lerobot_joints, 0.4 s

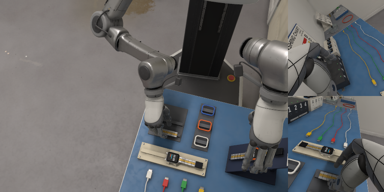R joints 12 33 -41 122 7 -71 76, 547 -131 47, 7 40 -91, 98 -20 -1, 18, tips 15 27 134, 16 75 136, 7 47 80, -11 43 71. L joints 63 20 -28 104 28 -116 50, 691 79 371, 0 0 -100, -100 0 0, 104, tips 9 10 133, 25 -112 135, 6 -113 135, -11 -113 131. Torso joints 753. Camera 1021 -121 1155, -47 -9 -88, -17 99 -1
{"right_j1.pos": 12.3, "right_j2.pos": 32.8, "right_j3.pos": -41.4, "right_j4.pos": 121.9, "right_j5.pos": 7.4, "right_j6.pos": -71.1, "right_j7.pos": 76.2, "right_grip.pos": 18, "right_thumb_x.pos": 14.6, "right_thumb_y.pos": 26.7, "right_thumb_z.pos": 134.4, "right_index_x.pos": 16.3, "right_index_y.pos": 75.2, "right_index_z.pos": 135.6, "right_middle_x.pos": 7.0, "right_middle_y.pos": 47.1, "right_middle_z.pos": 79.7, "right_ring_x.pos": -10.7, "right_ring_y.pos": 43.2, "right_ring_z.pos": 71.2, "left_j1.pos": 62.5, "left_j2.pos": 19.8, "left_j3.pos": -27.5, "left_j4.pos": 104.1, "left_j5.pos": 28.3, "left_j6.pos": -115.7, "left_j7.pos": 50.3, "left_grip.pos": 100, "left_thumb_x.pos": 8.8, "left_thumb_y.pos": 9.9, "left_thumb_z.pos": 133.1, "left_index_x.pos": 24.9, "left_index_y.pos": -112.5, "left_index_z.pos": 134.8, "left_middle_x.pos": 6.5, "left_middle_y.pos": -112.6, "left_middle_z.pos": 135.3, "left_ring_x.pos": -11.4, "left_ring_y.pos": -113.2, "left_ring_z.pos": 131.3, "t1.pos": 752.5}

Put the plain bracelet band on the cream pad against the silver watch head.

{"right_j1.pos": 12.0, "right_j2.pos": 29.9, "right_j3.pos": -43.6, "right_j4.pos": 117.8, "right_j5.pos": 3.7, "right_j6.pos": -67.8, "right_j7.pos": 75.9, "right_grip.pos": 18, "right_thumb_x.pos": 14.6, "right_thumb_y.pos": 26.7, "right_thumb_z.pos": 134.4, "right_index_x.pos": 16.1, "right_index_y.pos": 75.5, "right_index_z.pos": 135.5, "right_middle_x.pos": 6.8, "right_middle_y.pos": 46.5, "right_middle_z.pos": 79.6, "right_ring_x.pos": -10.7, "right_ring_y.pos": 43.3, "right_ring_z.pos": 70.6, "left_j1.pos": 62.5, "left_j2.pos": 19.8, "left_j3.pos": -27.5, "left_j4.pos": 104.2, "left_j5.pos": 28.3, "left_j6.pos": -115.7, "left_j7.pos": 50.3, "left_grip.pos": 100, "left_thumb_x.pos": 8.8, "left_thumb_y.pos": 9.9, "left_thumb_z.pos": 133.1, "left_index_x.pos": 24.9, "left_index_y.pos": -112.5, "left_index_z.pos": 134.8, "left_middle_x.pos": 6.5, "left_middle_y.pos": -112.6, "left_middle_z.pos": 135.3, "left_ring_x.pos": -11.4, "left_ring_y.pos": -113.2, "left_ring_z.pos": 131.3, "t1.pos": 752.5}
